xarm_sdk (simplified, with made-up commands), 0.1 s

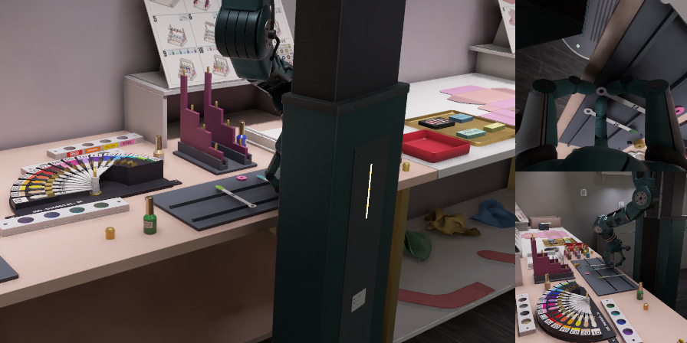R 64 -130 15, 0 0 -100, 98 -22 0, 20, tips 0 -19 137, 16 9 136, -16 9 136. Base. Camera -746 1039 564, 58 -74 -33, -78 -63 4
arm.set_servo_cartesian([64.2, -129.5, 15.0, -179.9, -0.1, 77.4])
arm.set_gripper_position(116)
arm.move_thumb(0.0, -18.6, 136.8)
arm.move_index(15.6, 9.0, 136.3)
arm.move_middle(-16.0, 9.2, 136.4)
base.move(0.0, 0.0, 0.0)

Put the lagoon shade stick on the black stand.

arm.set_servo_cartesian([64.2, -129.7, 15.1, -179.9, -0.1, 77.4])
arm.set_gripper_position(99)
arm.move_thumb(0.0, -15.6, 136.8)
arm.move_index(13.6, 8.0, 136.3)
arm.move_middle(-14.0, 8.2, 136.4)
base.move(0.1, 0.0, 0.0)
